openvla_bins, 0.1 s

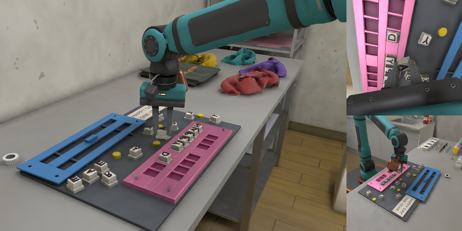R -29 36 819, -4 91 41, -100 -6 6, 22. Camera 437, 4 -92 -40

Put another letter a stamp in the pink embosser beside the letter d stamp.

127 136 113 128 146 135 0
